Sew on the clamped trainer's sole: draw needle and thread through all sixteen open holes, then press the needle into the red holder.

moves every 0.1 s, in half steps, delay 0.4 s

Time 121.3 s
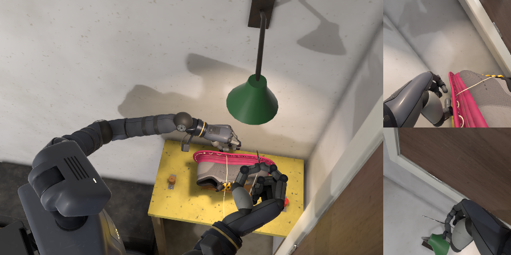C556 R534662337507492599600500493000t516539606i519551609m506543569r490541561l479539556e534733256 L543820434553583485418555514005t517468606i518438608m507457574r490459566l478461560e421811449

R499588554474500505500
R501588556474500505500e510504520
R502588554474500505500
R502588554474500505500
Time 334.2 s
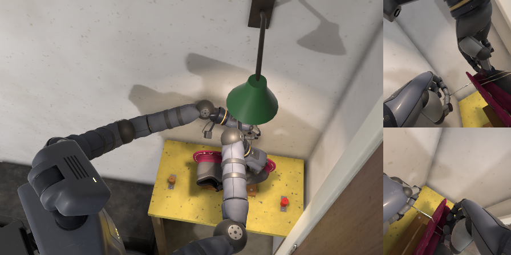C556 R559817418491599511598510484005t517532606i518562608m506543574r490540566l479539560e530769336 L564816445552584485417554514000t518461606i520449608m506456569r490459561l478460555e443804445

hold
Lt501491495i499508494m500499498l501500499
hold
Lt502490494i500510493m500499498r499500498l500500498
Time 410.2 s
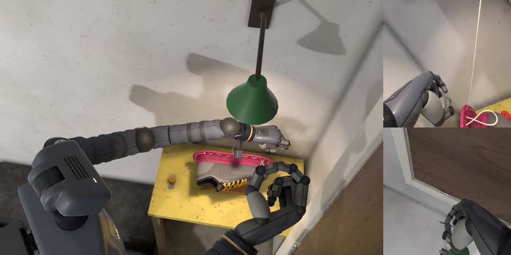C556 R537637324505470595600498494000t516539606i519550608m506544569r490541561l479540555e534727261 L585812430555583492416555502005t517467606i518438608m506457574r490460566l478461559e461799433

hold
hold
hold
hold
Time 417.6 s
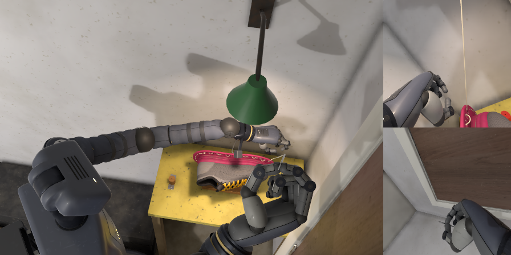C556 R532616313502429570599494491000t516539606i519550608m506544569r490541561l479540555e535725267 L585812430555583492416555502005t517467606i518438608m506457574r490460566l478461559e461799433

hold
hold
hold
hold
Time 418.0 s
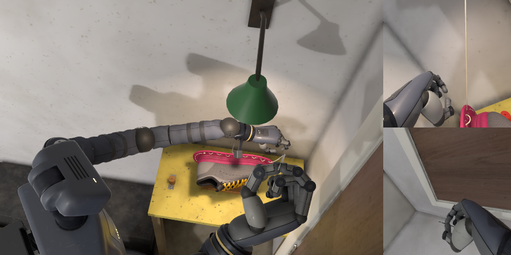C556 R532616313502429570599494491000t516539606i519550608m506544569r490541561l479540555e535725266 L585812430555583492416555502005t517467606i518438608m506457574r490460566l478461559e461799433

hold
hold
hold
hold
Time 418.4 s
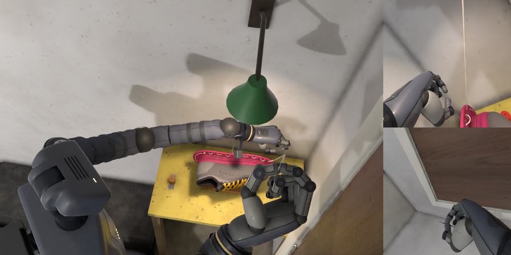C556 R532616313502429570599494491000t516539606i519550608m506544569r490541561l479540555e535725267 L585812430555583492416555502005t517467606i518438608m506457574r490460566l478461559e461799433

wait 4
R498494499
R498490496
R498492496
hold
hold
hold
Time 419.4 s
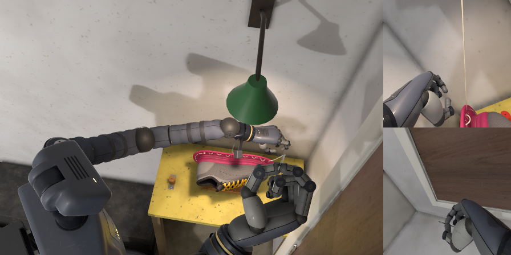C556 R532615312502429571599494491000t516539606i519550608m506544569r490541561l479540555e535724267 L586812430555583492416555502005t517467606i518438608m506457574r490460566l478461559e461799433

hold
hold
hold
hold
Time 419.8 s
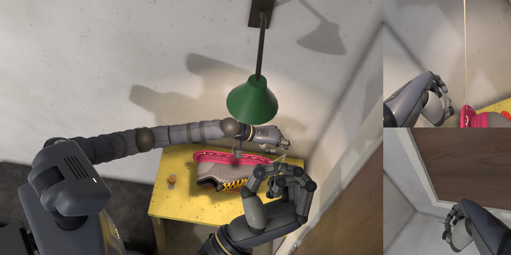C556 R532615312502429570599494491000t516539606i519550608m506544569r490541561l479540555e535724267 L585812430555583492416555502005t517467606i518438608m506457574r490460566l478461559e461799433

hold
hold
hold
hold
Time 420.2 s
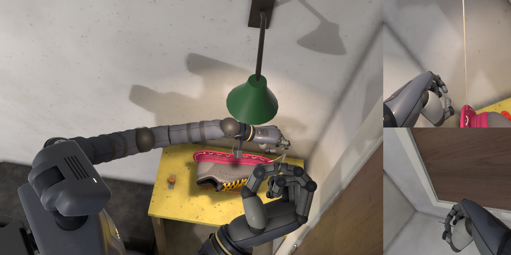C556 R532615312502429570599494491000t516539606i519550608m506544569r490541561l479540555e535724267 L585812430555583492416555502005t517467606i518438608m506457574r490460566l478461559e461799433

hold
hold
hold
hold
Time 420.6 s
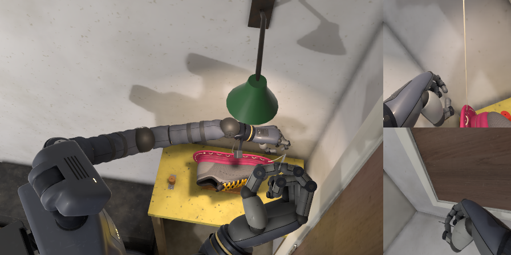C556 R532615312502429570599494491000t516539606i519550608m506544569r490541561l479540555e535724267 L585812430555583492416555502005t517467606i518438608m506457574r490460566l478461559e461799433

hold
hold
hold
hold
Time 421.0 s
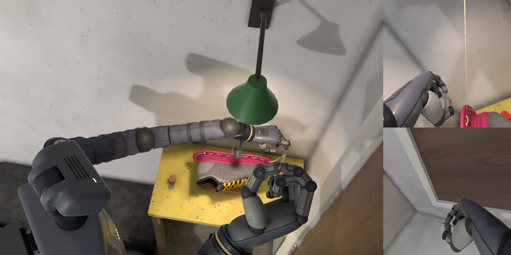C556 R532615312502429570599494491000t516539606i519550608m506544569r490541561l479540555e535724267 L585812430555583492416555502005t517467606i518438608m506457574r490460566l478461559e461799433

R500508503494502498500
R502518507488506496500
R507530510480508493500
R511540516473512492500
R511546518469514492500e494520465
R512548521467514490500
R510548520466514489500
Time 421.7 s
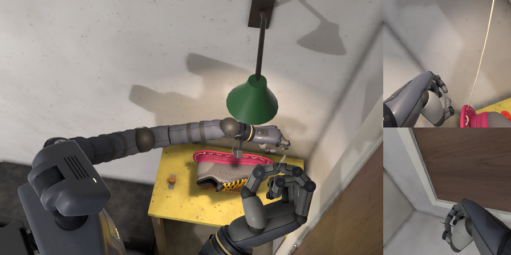C556 R532618313503433575599491489000t516539606i519550608m506544569r490541561l479540555e535726264 L585812430555583492416555502005t517467606i518438608m506457574r490460566l478461559e461799433

R510548523466514489500
R510548523466514489500
R510548523466514489500
R510548523466514489500
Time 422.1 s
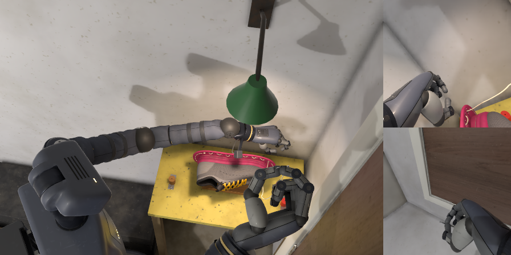C556 R535628318507452587596481482000t516539606i519550608m506544569r490541561l479540555e533730258 L585812430555583492416555502005t517467606i518438608m506457574r490460566l478461559e461799433

R510550523468514489500
R509550524470514487500
R508552529468516486500
R510554533468516486500e494506485
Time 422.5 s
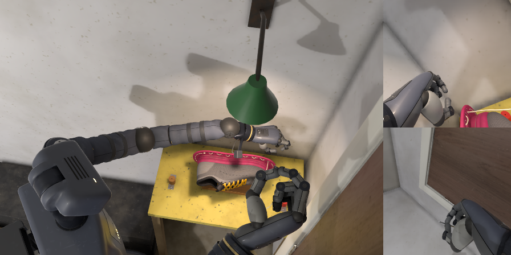C556 R538640323514475596592468478000t516539606i519550608m506544569r490541561l479540555e532732254 L585812430555583492416555502005t517467606i518438608m506457574r490460566l478461559e461799433

R512556534469514484500
R510558533469514482500
R509560534470514480500
R510560537473514480500
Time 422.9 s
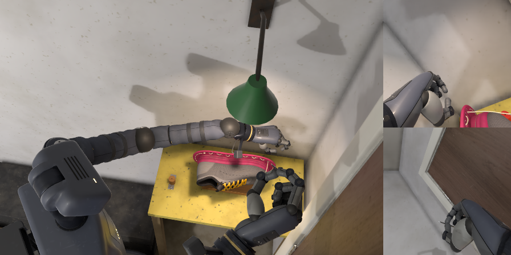C556 R541652329524496597585453477000t516539606i519550608m506544569r490541561l479540555e531735251 L585812430555583492416555502005t517467606i518438608m506457574r490460566l478461559e461799433

R510562540473514480500
R509562542472512477500
R510562543472512477500
R512564541471512478500
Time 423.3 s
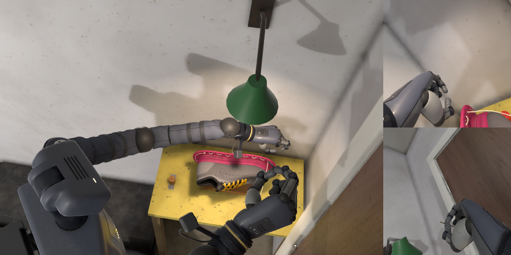C556 R544668337536515592574435481000t516539606i519550608m506544569r490541561l479540555e531738249 L585812430555583492416555502005t517467606i518438608m506457574r490460566l479461559e461799433

R512564541471512478500e504506505
R512564544472510477500
R512564544472510477500
R515566544471510478500
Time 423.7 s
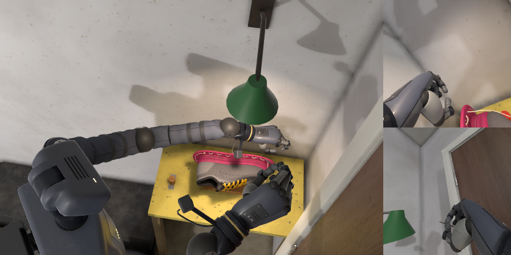C556 R546680345547525585562422489000t516539606i519550608m506544569r490541561l479540555e533741250 L585812430555583492416555502005t517467606i518438608m506457574r490460566l478461559e461799433

R515568544471510478500
R514568545471508478500
R515566546471508478500e512508524
R516566545471508478500
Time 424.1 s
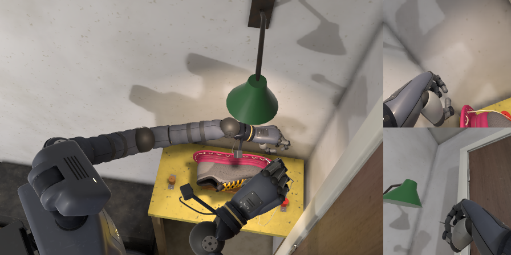C556 R549695354559533574547412502000t516539606i519550608m506544569r490541561l479540555e535744253 L585812430555583492416555502005t517467606i518438608m506457574r490460566l478461559e461799433

R516566545470508477500
R519568544470506477500
R520568543471506478500
R522568541471504478500
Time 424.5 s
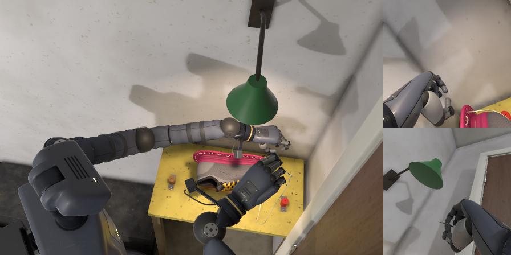C556 R553709363569537562532407519000t516539606i519550608m506544569r490541561l479540555e537746258 L585812430555583492416555502005t517467606i518438608m506457574r490460566l478461559e461799433

R522568541470504477500e509514524
R523568540468504479500e508506523
R524566538470502480500
R526566539470502480500
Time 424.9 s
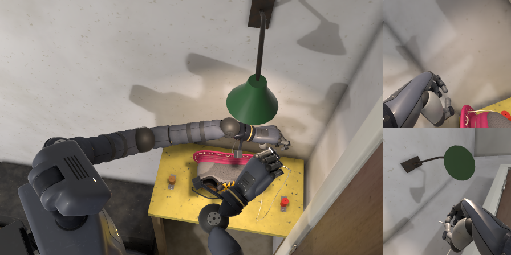C556 R558724372578537550518410539000t516539606i519550608m506544569r490541561l479540555e540751264 L585812430555583492416555502005t517467606i518438608m506457574r490460566l478461559e461799433

R527566538468500479500
R528568536468500479500
R529568534468500479500e506506525
R528572536469498482500e505502526
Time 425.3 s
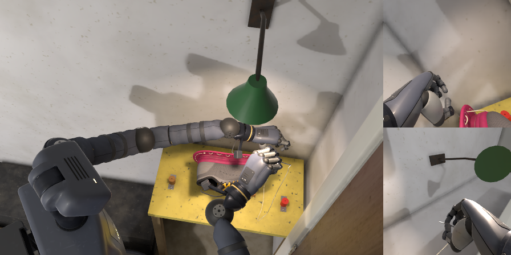C556 R563739381585534540505419559000t516539606i519550608m506544569r490541561l479540555e542754270 L585812430555583492416555502005t517467606i518438608m506457574r490460566l478461559e461799433

R532572534468496483500
R533578532465494486500
R536578529465494486500
R536580529466492489500
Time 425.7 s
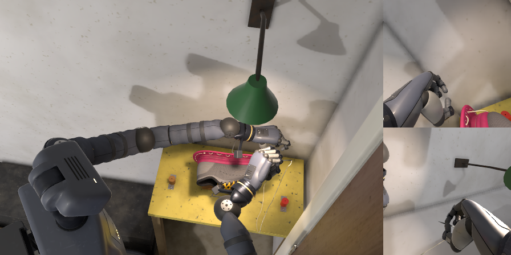C556 R570754388590528532493436576000t516539606i519550608m506544569r490541561l479540555e543755275 L586812430555583492416555502005t517467606i518438608m506457574r490460566l478461559e461799433

R537582528466492492500e504496528
R538584526465490494500e504488531
R539582524464490495500
R538578523467490498500
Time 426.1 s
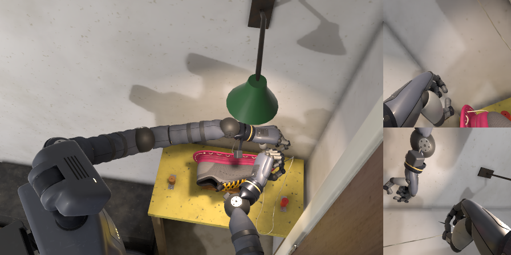C556 R578771395592526528484459590000t516539606i519550608m506544569r490541561l479540555e544757281 L585812430555583492416555502005t517467606i518438608m506457574r490460566l478461559e461799433

R533570520470490497500
R525554514477492498500
R516534509486496499500
R506516505
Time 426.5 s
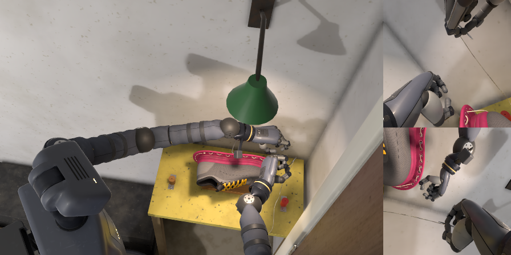C556 R586789401592529528476485596000t516539606i519550608m506544569r490541561l479540555e545756288 L585812430555583492416555502005t517467606i518438608m506457574r490460566l478461559e461799433

R502506501497500500500
hold
hold
hold
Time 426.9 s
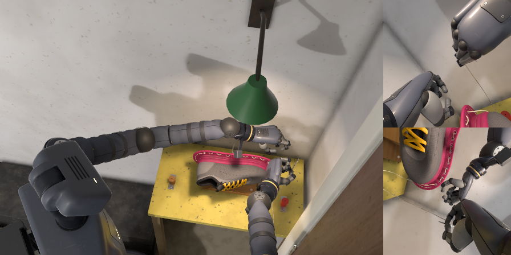C556 R591800404591532527471500596000t516539606i519550608m506544569r490541561l479540555e545755294 L586812430555583492416555502005t517467606i518438608m506457574r490460566l479461559e461799433

hold
hold
hold
hold
